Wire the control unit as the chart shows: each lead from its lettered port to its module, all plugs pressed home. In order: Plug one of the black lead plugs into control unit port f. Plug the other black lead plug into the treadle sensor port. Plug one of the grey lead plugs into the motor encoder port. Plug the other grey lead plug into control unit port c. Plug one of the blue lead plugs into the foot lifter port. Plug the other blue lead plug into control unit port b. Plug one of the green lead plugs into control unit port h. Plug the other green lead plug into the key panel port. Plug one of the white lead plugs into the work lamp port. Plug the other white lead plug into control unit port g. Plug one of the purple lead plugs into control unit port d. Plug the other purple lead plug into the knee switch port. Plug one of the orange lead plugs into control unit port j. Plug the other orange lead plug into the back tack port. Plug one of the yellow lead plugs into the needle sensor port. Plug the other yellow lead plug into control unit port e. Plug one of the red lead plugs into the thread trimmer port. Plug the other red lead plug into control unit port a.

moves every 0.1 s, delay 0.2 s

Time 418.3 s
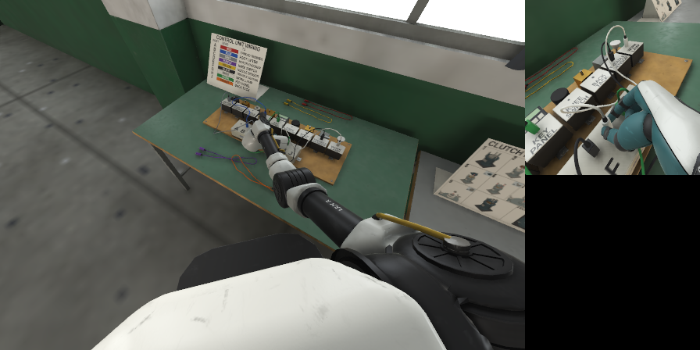C558 R521661405513568572598504479001t516536624i516558626m507545563r490543556l478542551e519602305 E488557

hold
R500502499t501516495i503484494m500499501r500500501l500500501
R500500499t500507497i501493497m500499505r500498503l500500503
R500499499t499496499i500503499m499499508r500498505l501498506
R499499499t499493500i499507500m499499509r500498508
R499498499t499493500i499507500m499500507
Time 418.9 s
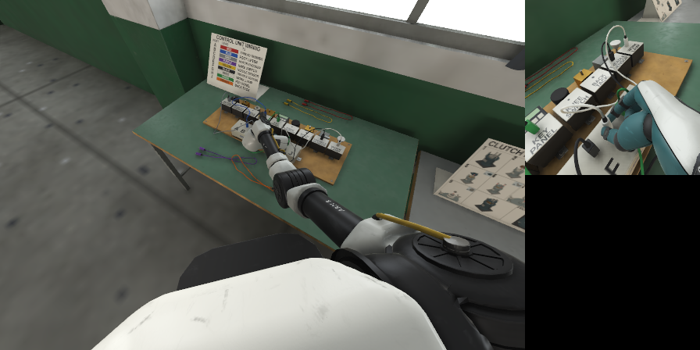C558 R522661404513569571598504479002t516534624i516559625m507544567r490541559l478541554e519602304 E488557

R499497498500500499500i499507501m500500505r500500504l500500502
R500492499500500497500t500498500i499506500m500500504r500500502l500500502
R500488500499500495500i499506500
R500484501499500493500
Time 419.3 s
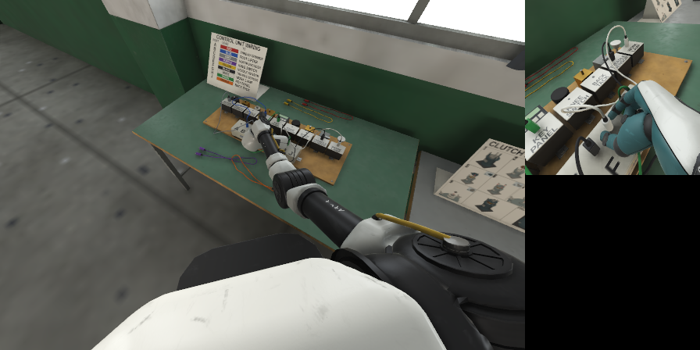C558 R521661404514569571598502479011t515528624i515565625m506543575r490540565l478540558e519602304 E488557

R499485500499500493500t500501500i499501500l501500501
R499489500i500498500
Rm500500499l500499501
Ri500498500m500500498
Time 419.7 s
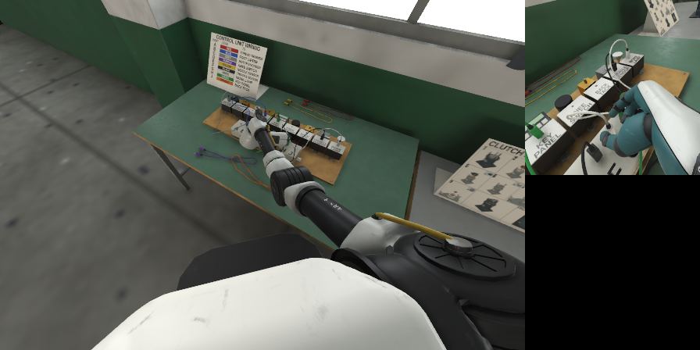C558 R522656405519569570598494479012t515528624i515568625m506543577r490540566l479540559e517601305 E488557

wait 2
R499499498t500504500i500496500
R498499498l501500500
R498499498i500496500
Rt500503500i501495500
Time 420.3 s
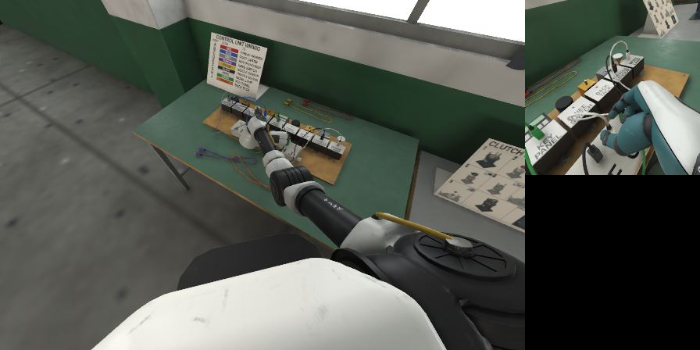C558 R521656404519569570598494479006t515532624i515563625m506543575r490540566l479539560e517601305 E488557

Rt500503500
Rt500503500i501495500
Rt500503500i500495500
Rt500503500
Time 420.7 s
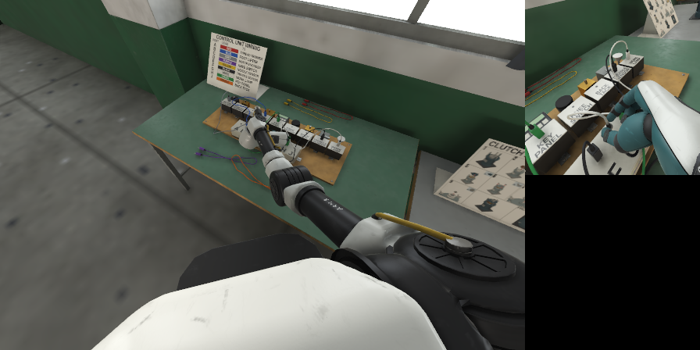C558 R521656404519569570598494479001t515535624i516558625m506543575r490540566l479539560e517600305 E488557

Rt500503500i500495500
Rt500499500i500499500
Rt501508498i502490497m500500498r500500499l500500499
Rt501517494i503482493m500500497r500500497l500500497
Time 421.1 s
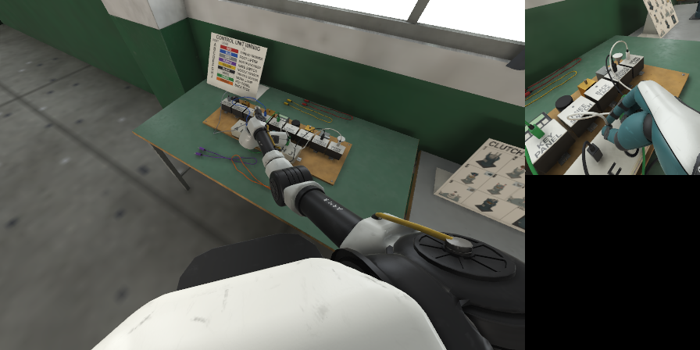C558 R521656404519569570598494479000t515536624i516555626m506543575r490540566l479539560e517601305 E488557

Rt502523491i504478490m500500497l501500497
R500500498m500500497r500500497
R500503498m500500497r500500497l501501497
R500506498m500500497
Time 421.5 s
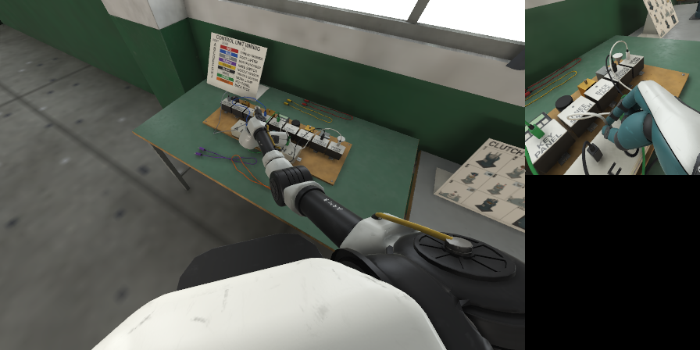C558 R521656404519569570598494479000t516537624i517553625m506543571r490540563l479539557e517601305 E488557

R501508498m500500497r500500497l500500498
R501510498m500500497r500501497l500500498
R501511497
R500512497m500500497r500501498l500501498
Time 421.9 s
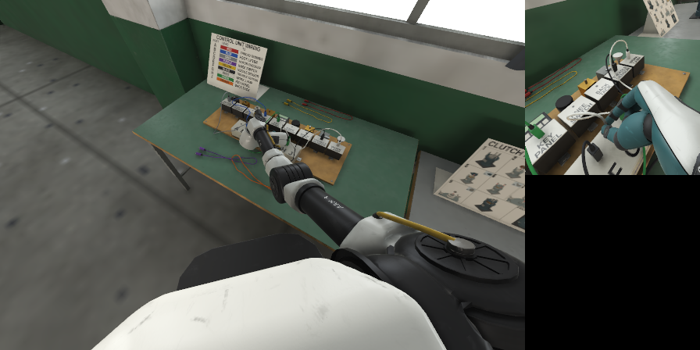C558 R522657406519568571598494479000t517537624i517553625m506544567r490540559l479540554e517598308 E488557

R499513496
R499513496t499521492m500501497r499501498
R499514495
Rr500501499l500501499
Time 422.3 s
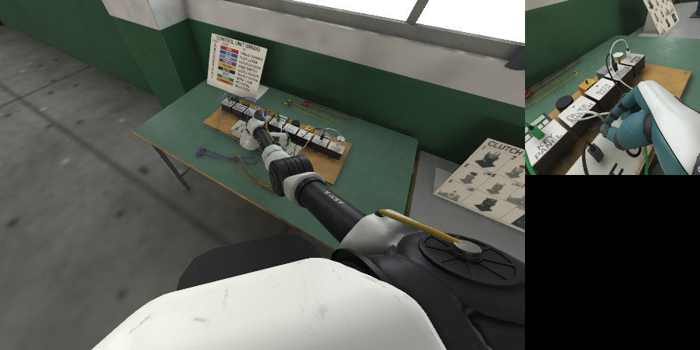C558 R522658407520567572598494479000t519538624i517553626m506544564r490541557l479541552e516594311 E488557

R500515494
Rr500502499
hold
hold
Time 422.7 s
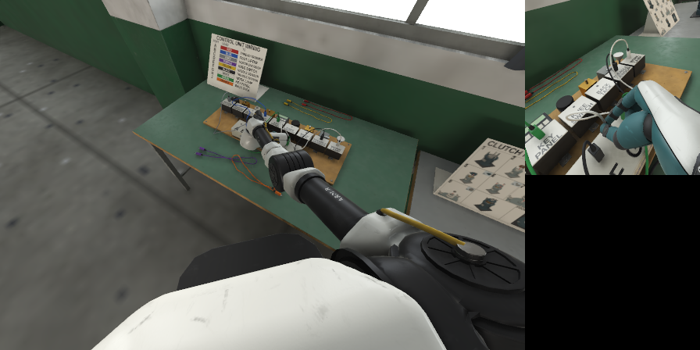C558 R522658407520566572598494479000t520538624i517553626m506545563r490542556l478541551e516592313 E488557

hold
R499508495t498518493i503481492m500500501r500500501
R499502495t497507497i501494496m500499505r500499502l501498502
R499501495t496494500i499508500m500498506r500499505l501498506
Rt496490500i499513500m500499509r500498505l500499505
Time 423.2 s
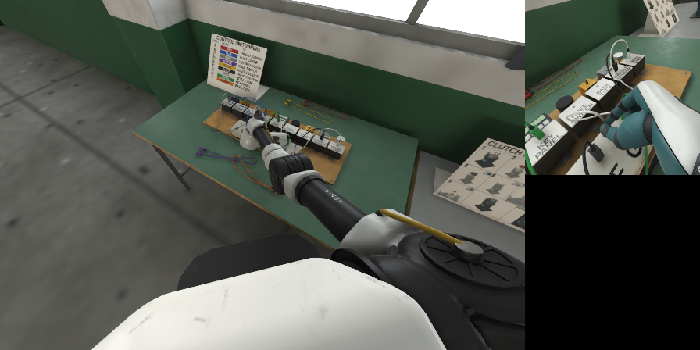C558 R522657406520568571598494479000t519538624i516554625m506544565r490543557l478541551e517597308 E488557

R499500498t496488501i498513501r500499504l500499503
R499497498t497490500i499510500m500501504l500500502
R499495497t499497500i499503500m500501502r500500502
R499497496t500501500i500499500r500500502l500500502
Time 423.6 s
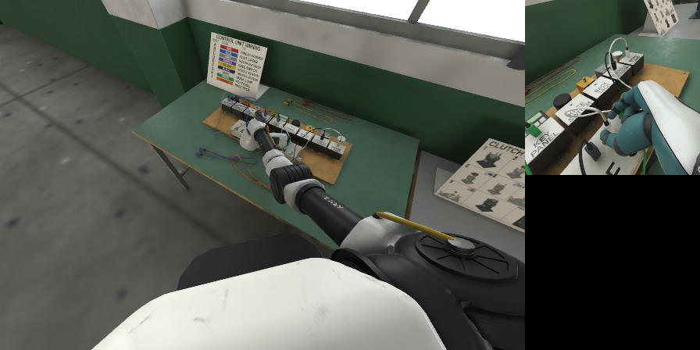C558 R522658404519569570598494479015t515525624i515568625m506543574r490541562l478539557e517600305 E488557

R499497496r500500502
R499496496r500500502l500500502
R499496497l501500501
Rr500499501
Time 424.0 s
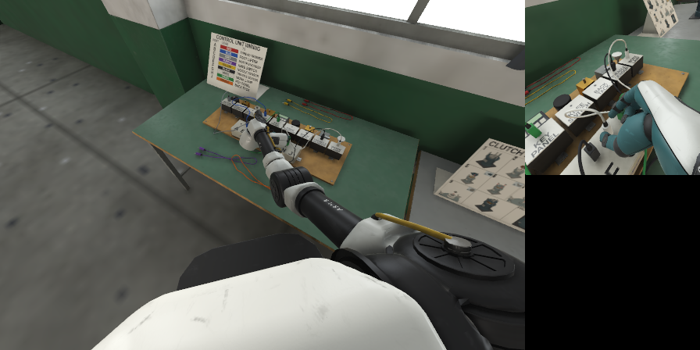C558 R521657403519569570598494479013t515527624i515567626m506544574r490541564l478539559e517602304 E488557

Rr500499501
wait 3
R499497498e500509497
Re500518494
Re500526493
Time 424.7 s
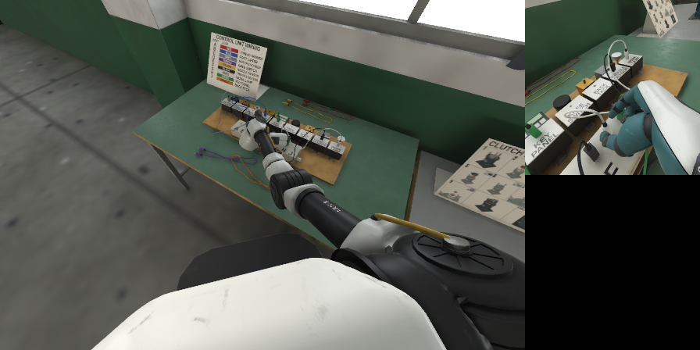C558 R521656403519569570598494479013t515527624i515566626m506544574r490540566l479539559e517603303 E488557

R500497500e500527494
Re500527494
Re499524496
R499498499e499518497
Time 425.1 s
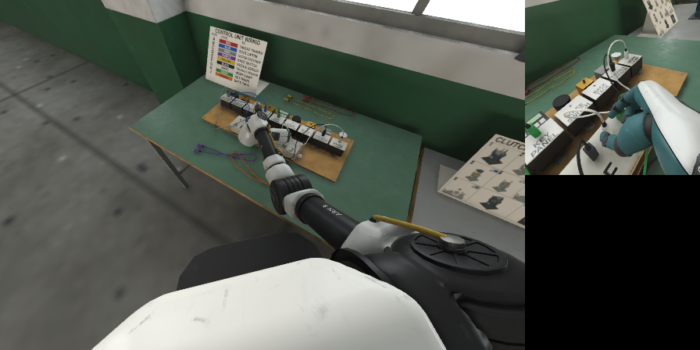C559 R522649402519569570598494479013t515527624i515566626m506544574r490540566l479539559e517606299 E488557

Re499511498
hold
hold
hold
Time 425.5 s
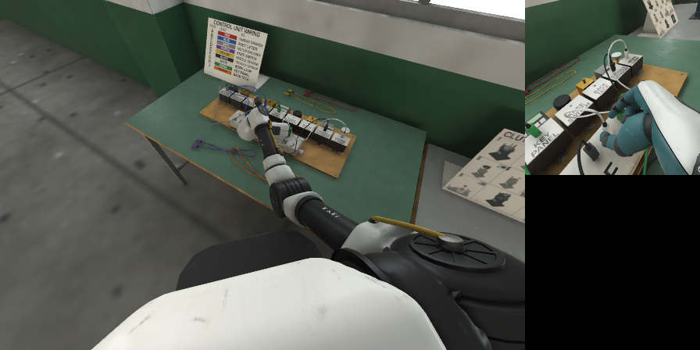C559 R522645401519569570598494479013t515527624i515566626m506544574r490540566l479539559e517607297 E488557

hold
Rt500501500i500498500
R500497502t500505500i500494500
R501496504
Rt500505500i500494500
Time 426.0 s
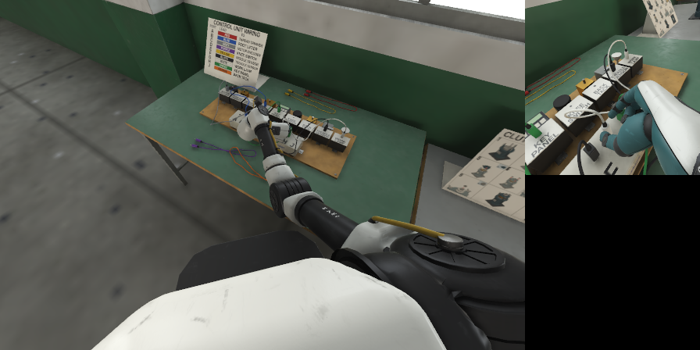C559 R522645401519569570598494479012t515528624i515566626m506544574r490540566l479539559e517607297 E488557

Rt500504500i501494500
R500498499t500504500i501494500
Rt500504500i501494500
Rt500504500i501494499
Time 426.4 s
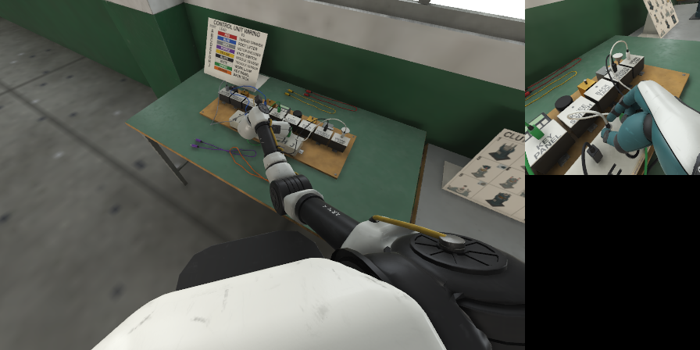C559 R522644402519569570598494479002t515534624i516558626m506544574r490540566l479539559e518606298 E488557

Rt500505500
Rt500508498i501491497m500500499
Rt502516494i503483493m500500497r500500497l500500498
Rt502523490i504476489
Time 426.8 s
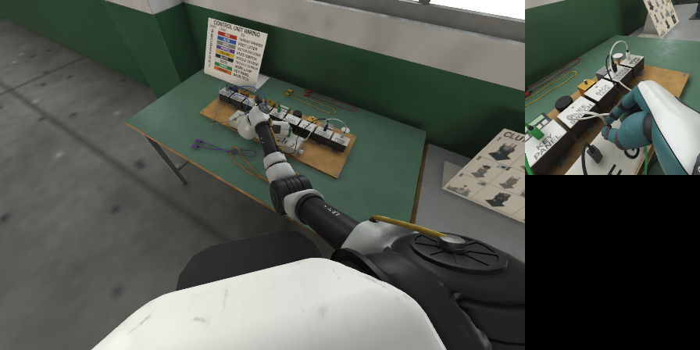C559 R522644403519569570598494479000t515536625i517554626m506544574r490540566l479539559e518606299 E488557

Rm500500497r500500497l501500497
Rm500500497r500500497
Ri503477490m500500497r500500497l501501498
R499500499t501513496i501485495m500500497r500500497l500500498
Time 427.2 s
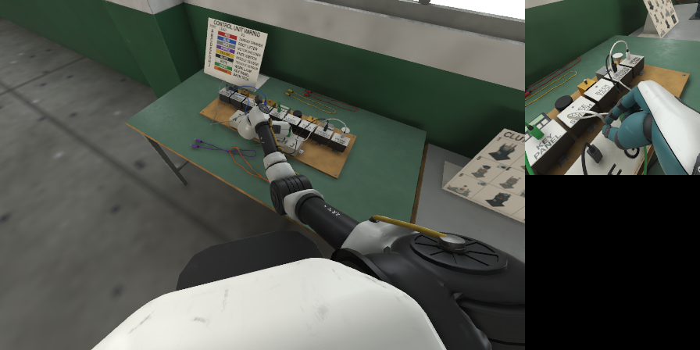C559 R522644403519569570598494479000t515538624i517553626m506544570r490540562l479539556e518606299 E488557

R499503499t501509497i501489496m500500497r500500497l500500498
R499506498t502511496i503487495m500500497l500500498
R499509497t502515495i503486494m500500497r500501497l500501498
R499511497t500512497i501491497m500501498r499501499
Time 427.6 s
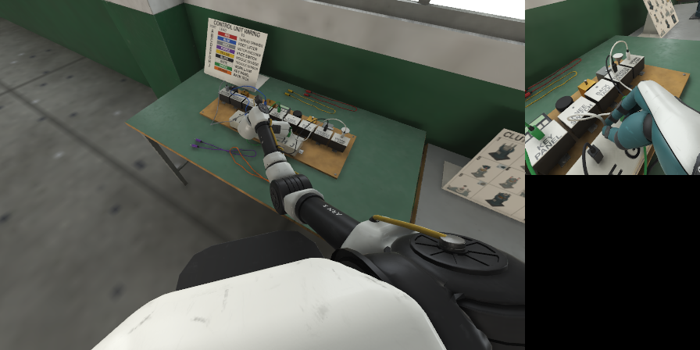C559 R522645403519568571598494479000t516535625i518550625m506544566r491540559l479540553e518606299 E488557

R499512498m500500501r499502500l500501500
R499513498m500500502r500501502l500500501
R500514498m500499503r500500503l500500502
R499515498m500500503
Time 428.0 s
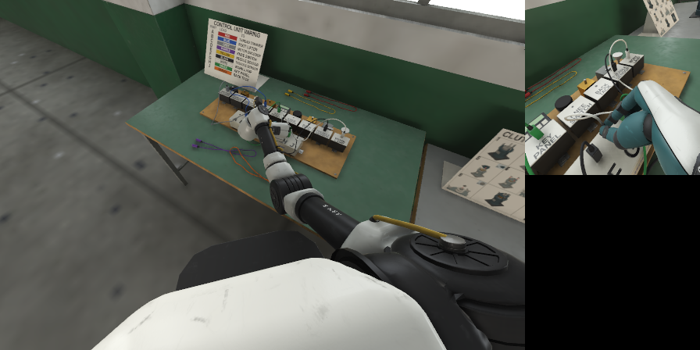C559 R522645404519567572598495479000t519535625i517549625m506544566r490541559l478541553e518606300 E488557

R499516498l501499502
R499517497r500500501
R499518497498499500500
hold
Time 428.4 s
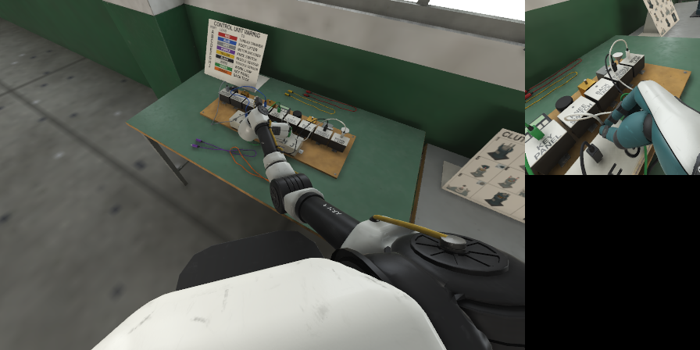C559 R522646404519566572598494479000t519535625i517549625m506544569r490541561l479540555e518605301 E488557

R499518497
hold
R499518497
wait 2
R499519497
hold
R499520496
hold
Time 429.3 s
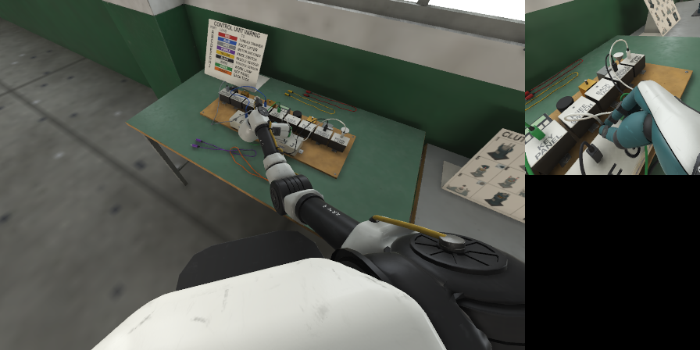C559 R523646404519565573598495479000t519535625i517549625m506544569r490541561l479540556e518606300 E488557

hold
R499521496
hold
hold
R499521496496500500500
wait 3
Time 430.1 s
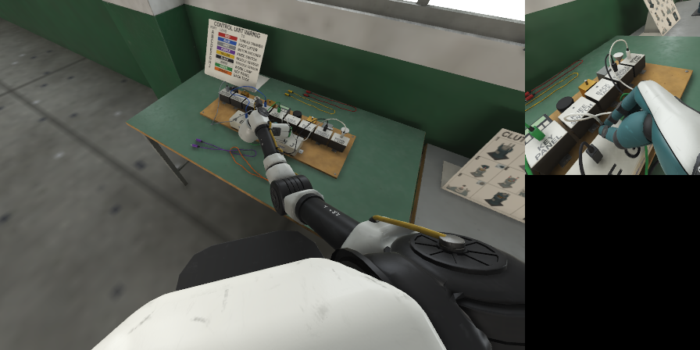C559 R523646404519565574598495479000t520535625i517549625m506544569r490541561l479540556e518606300 E488557

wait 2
R499513496t496511497i501495498m500499501r500500501
R499506496t496503498i500504500m500499503r500500502l500500502
R499504497497499500500t495495499i498513501m500500505l500500503
R499504498t495492499i497517501r500500502
R499503498499500500500t495492499i497520500r500500502l500500502
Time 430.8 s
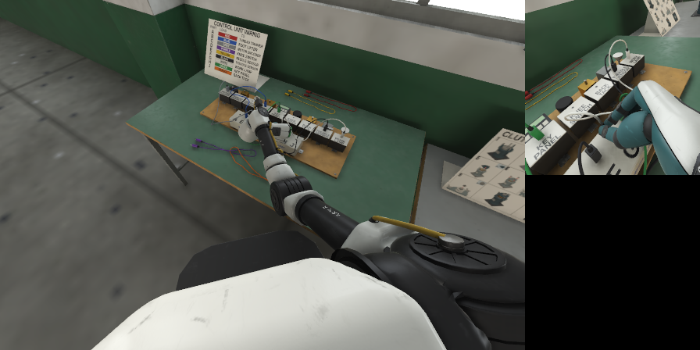C559 R523645402519566572598494480000t519534625i517551625m506543572r490541563l479539557e518607298 E488557

R499501498t498494500i498516499r500500502
R499496498t500498500i500505499
R499497496i500501500r500499501
R499497495t501501500i500500501
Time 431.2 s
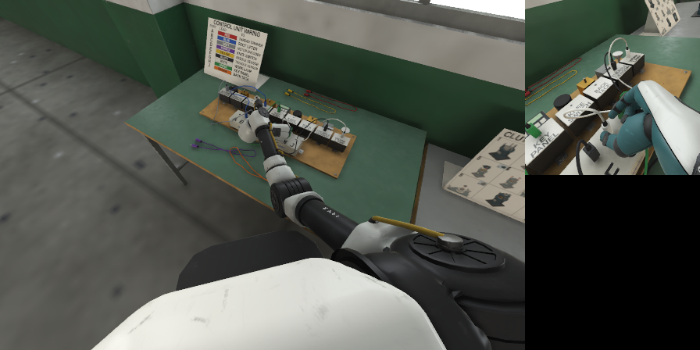C559 R522646402519567572598494480014t514527624i515568625m506544574r490541565l479539559e518607297 E488557

R499496496
R499496497i500500501
Ri500499500
hold
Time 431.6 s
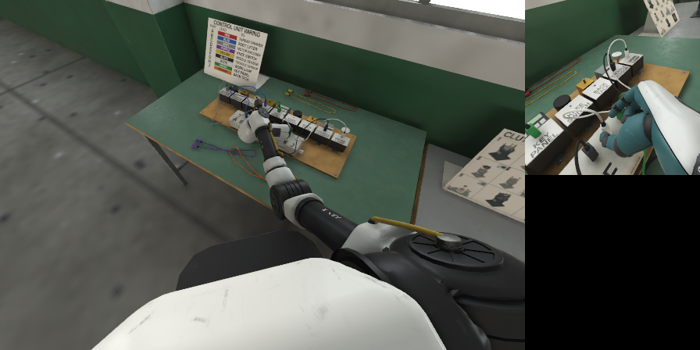C559 R522646401519567572598494480014t515527624i515568625m506544574r490540566l479539559e518608296 E488557

hold
Ri500499500m499499501
hold
R498499499
hold
Rm500501500
hold
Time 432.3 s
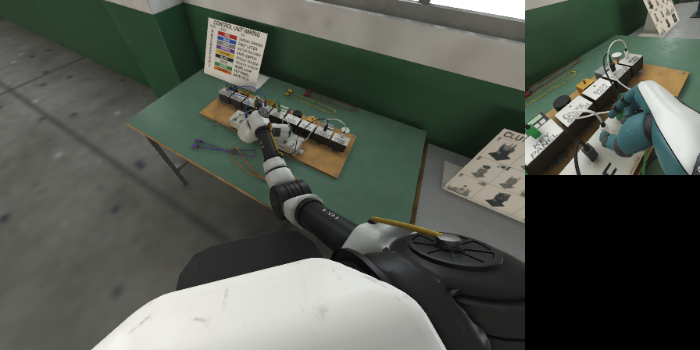C559 R522646401519567572598494480012t515527624i515566625m506543575r490540566l479539559e517608296 E488557

hold
R500495502t500504500i500495500
R500492505
R500492505t500504500i500495500
Rt499504500i500495500
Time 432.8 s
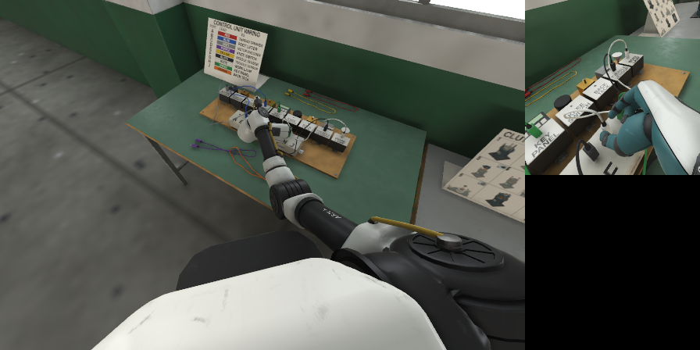C559 R522645402519567572598494480009t515530624i516563626m506544575r490540566l479539559e517607297 E488557

Ri500495500
Rt500504500i501494500
Rt501504500i501494500
Rt501504500i501494500
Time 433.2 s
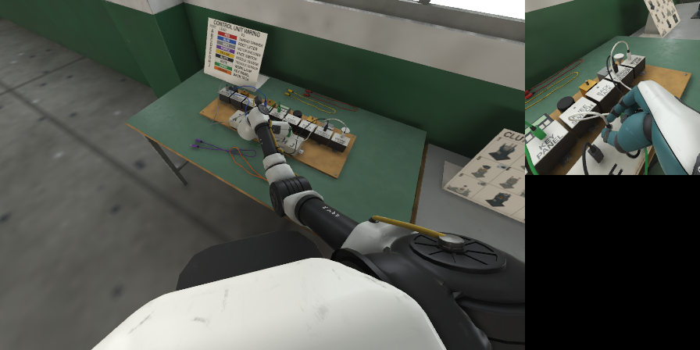C559 R522644403519567572598494480001t515534624i516556626m506544575r490540566l479539559e517607298 E488557

Rt500504500i501494499
Rt500504499i501494498
Rt501513496i502486495m501500497r500501498l500500498
Rt502521492i504478491r500500497
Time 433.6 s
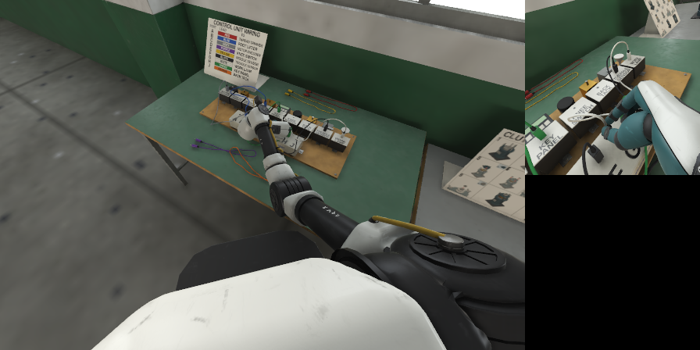C559 R522644403519567572598494480000t515536625i517553626m506544575r490540566l479539559e517607298 E488557

Rt502523491i504477490m500500497l501500497
Rm500500497r500500497
R500501499t501517495i503484494m500500497r500500497l501501498
R500503498t501510497i502491497m500500497r500500497l501501498
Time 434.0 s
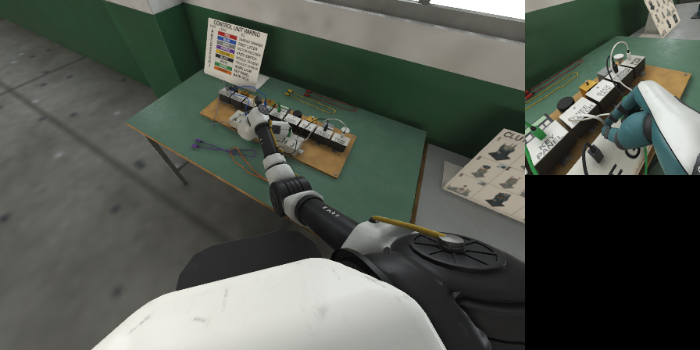C559 R522644403519567572598494480000t515536625i517551626m506544571r490540563l479539556e517607298 E488557

R500506498t500509497i501492497m500500497r500500497l500500498
R499509497i501491497m500500497r500501498l500500498
R499510497i501491497m500500499l500500499
R500511497r499501501l500500501
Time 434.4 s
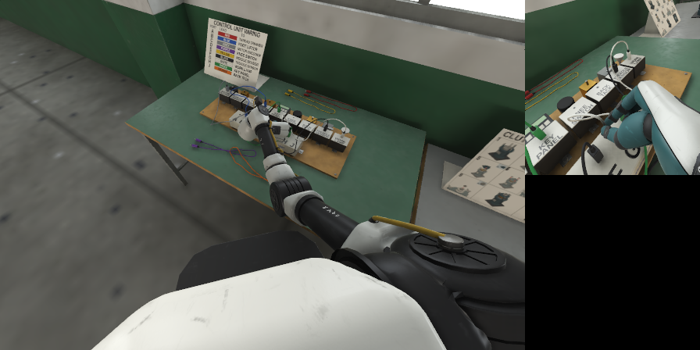C559 R522645403519566572598494480000t517537625i516552626m506544567r491540559l479540554e518607298 E488557

R500512498m500500502
R499514498r500500502
R499514498l500500501
R499515498m500500501r500500501
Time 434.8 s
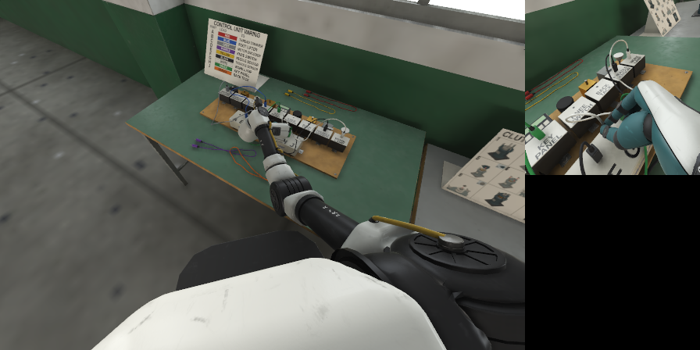C559 R522645404519565573598494479000t519537625i517551625m506544568r490541560l478540555e518606299 E488557

R499516498
R499517498
hold
R499517498
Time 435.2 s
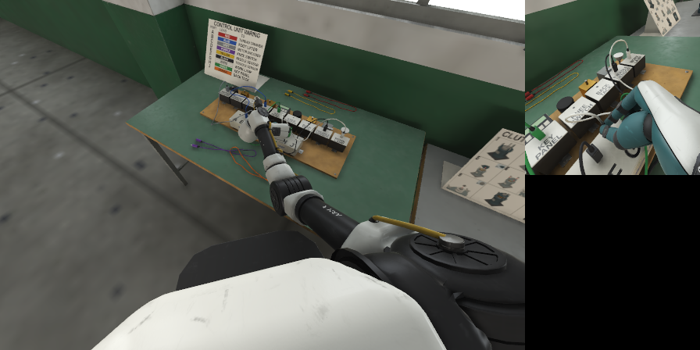C559 R522646404519565574598495479000t519536625i517550625m506544569r490541561l478540555e518606300 E488557

hold
R500518497
R501518498
hold
R499518499
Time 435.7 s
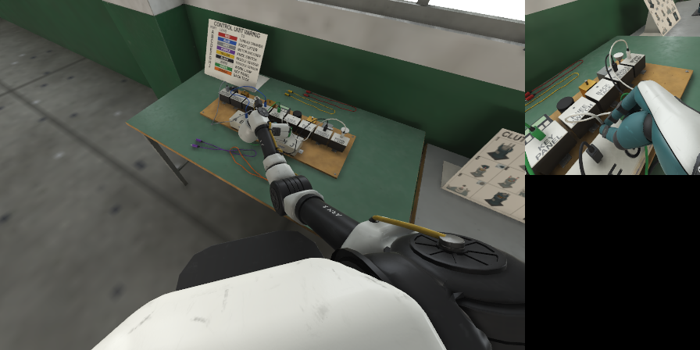C559 R523646404519565574598495479000t519536625i517550625m506544569r490541561l478540555e518606300 E488557

R498518499
R497518499
hold
R497518498
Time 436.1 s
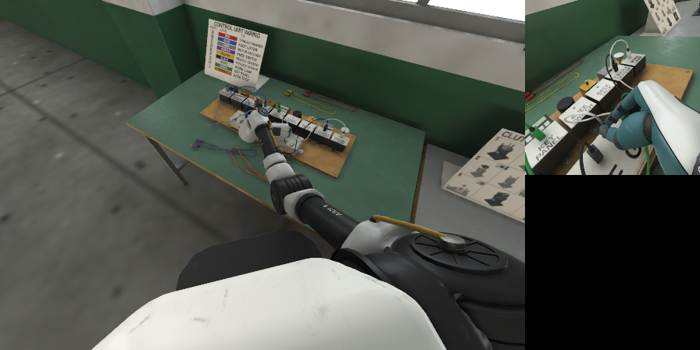C559 R523646405519565574598494479000t519536625i517550625m506544569r490541561l478540555e518606301 E488557

R496518497
R496518496
R497518495
R498518495
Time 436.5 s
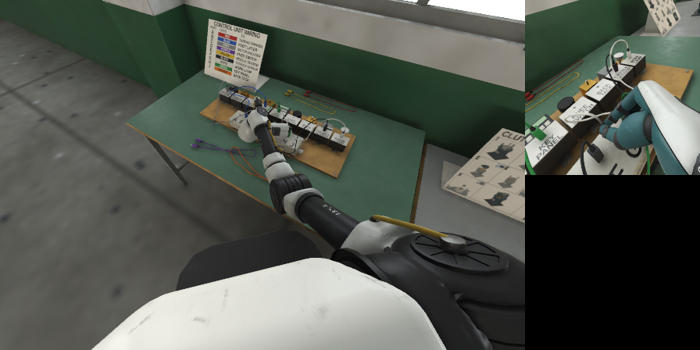C559 R522646404520564574598494479000t519536625i517550625m506544569r490541561l478540555e517606301 E488557

R499518495
hold
R500518496
hold
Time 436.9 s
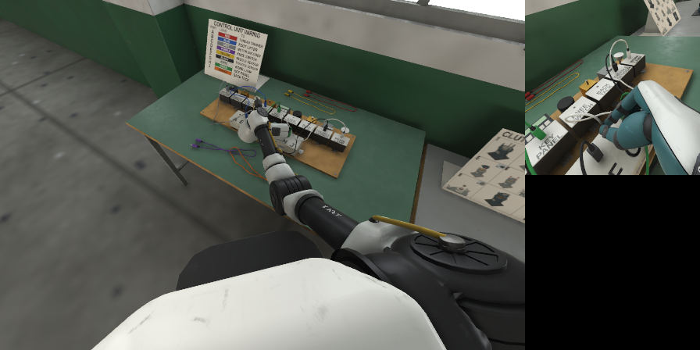C559 R522646404519564574598495479000t519536625i517549625m506544569r490541561l478540555e517606300 E488557

R500518497
R499518498
hold
hold
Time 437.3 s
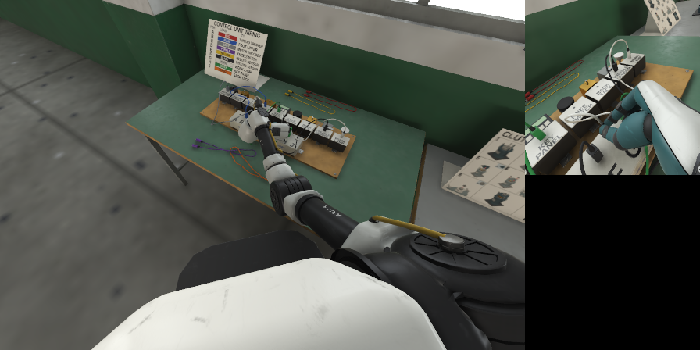C559 R523646404519564574598495479000t519536625i517549625m506544569r490541561l478540555e518606300 E488557

hold
R499519497
hold
R500520497
R501520497
hold
R500520498
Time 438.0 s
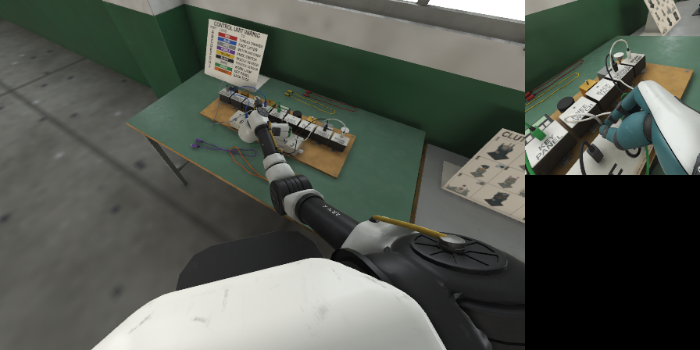C559 R523646404519564574598495479000t519536625i517549625m506544569r490541561l478540555e518606300 E488557

R499520498
R498520499
R497520498
hold
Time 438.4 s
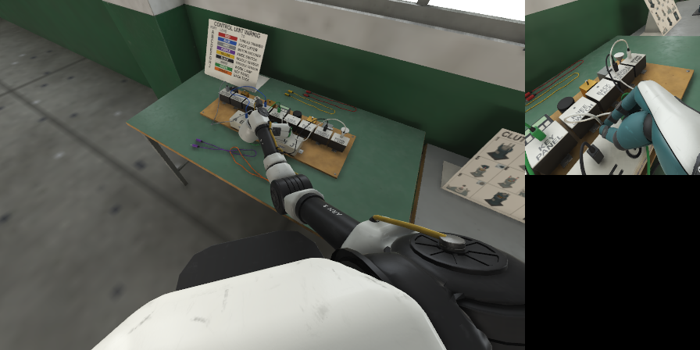C559 R523646405519564574598495479000t519536625i517549625m506544569r490541561l478540555e518606301 E488557

R497520496
R496520496
R496520495
R497520494
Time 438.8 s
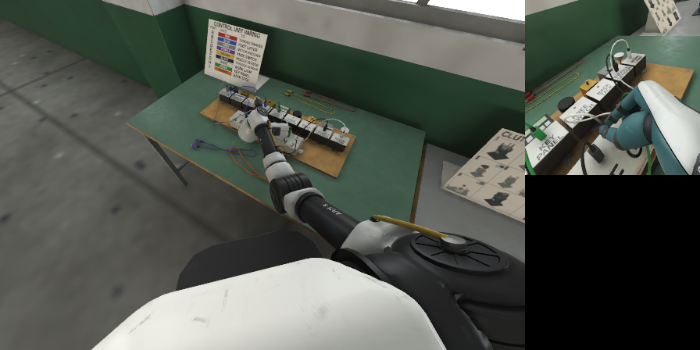C559 R522646405519564574598495479000t519536625i517549625m506544569r490541561l478540555e517605301 E488557

R499520494
R500520494t497511497
R501521495
hold
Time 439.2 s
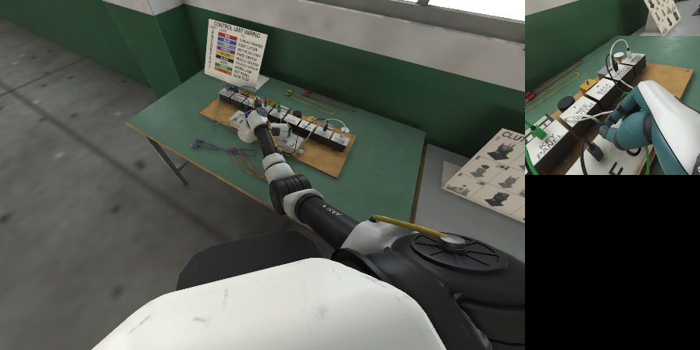C559 R522646404519564574598495479000t519535625i518548625m506544569r490541561l478540555e517606300 E488557

R501520497
R500520498
hold
hold
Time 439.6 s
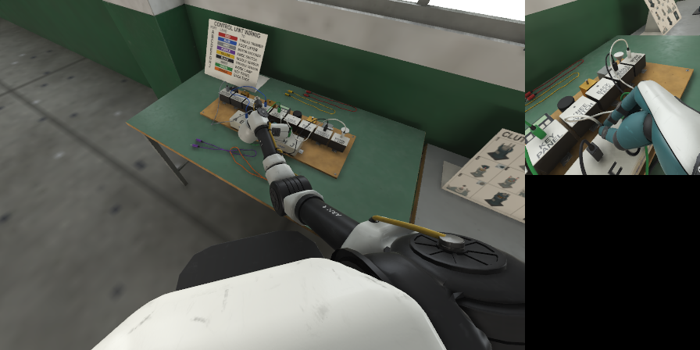C559 R522646404519564574598495479000t519534625i518547624m506544569r490541561l478540555e518606300 E488557

R500512497i501495498
R500505497t496508498i499500500m500500502r500500502l501500501
R501504498t496499499i498511501m500500504l500500502
R501503499t496493499i497518501m500500505r500501503
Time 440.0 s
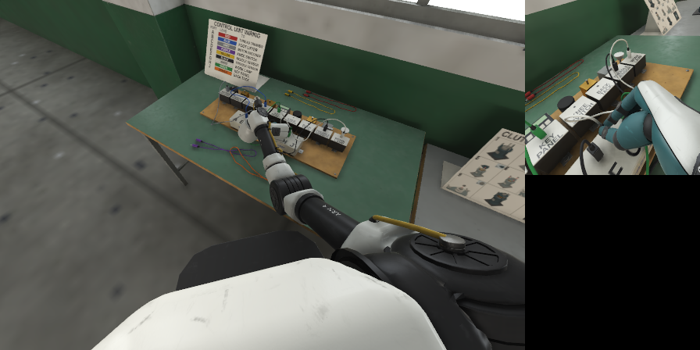C559 R522646404519565574598495480000t519535625i518548625m506544569r490541561l478540555e518607299 E488557

Rt497491499i498517500r500500502l500500502
R499501498t496491500i498515500r500500502
R499497498t499497500i500505500
R498496496i500501500r500499501l500499501
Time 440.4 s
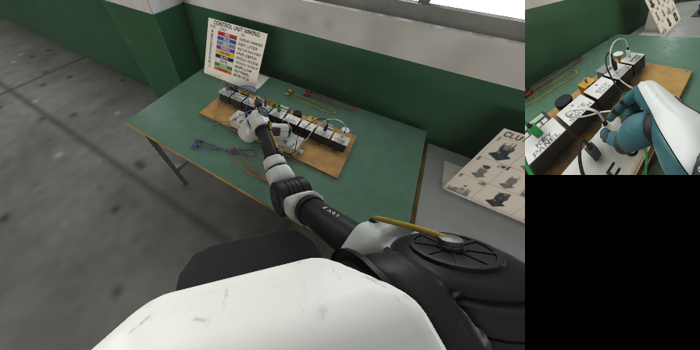C559 R522647402519567572598494480013t515527624i515566625m506544574r490541565l478540558e518607298 E488557

R499497495i500499500r500499501
R499496496i500499500
R499496497i500499500l501500501
hold
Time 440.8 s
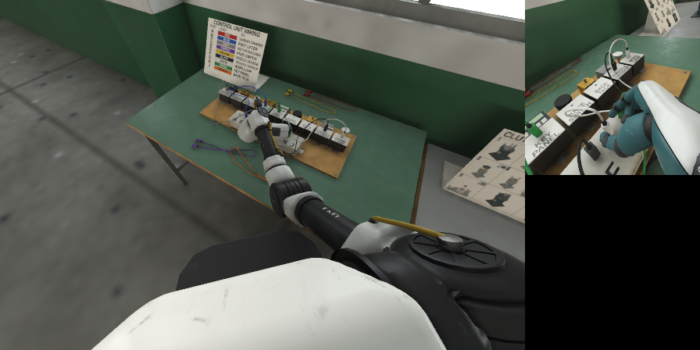C559 R522646401519567572598494480014t515527624i515567625m506544574r490540566l478539559e517608297 E488557

hold
hold
R500496504t500504500i500495500
R501493508
R501493507t500504500i500495500
